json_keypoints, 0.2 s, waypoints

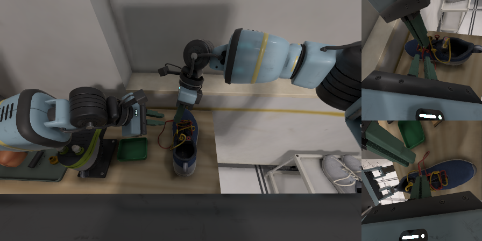R 462 9 955, -29 28 -91, 95 -6 -32, 3. L 448 67 966, 36 -63 -69, -91 -9 -40, 14. Base. Head 0 54. Camera 164 0 1350, 59 0 -81, 0 -100 0
{"right": {"points": [496.4, -24.9, 1064.9, 450.8, 9.9, 958.9, 472.5, 8.5, 951.6]}, "left": {"points": [404.3, 142.8, 1047.9, 432.2, 65.3, 959.0, 463.3, 68.5, 972.5]}, "base": [0.0, 0.0, 0.000], "head": [-0.002, 0.942]}

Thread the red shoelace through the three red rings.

{"right": {"points": [496.4, -24.9, 1064.9, 452.2, 9.8, 958.4, 471.1, 8.6, 952.0]}, "left": {"points": [405.3, 141.8, 1046.0, 433.2, 64.3, 957.0, 464.3, 67.5, 970.5]}, "base": [0.0, 0.1, 0.000]}
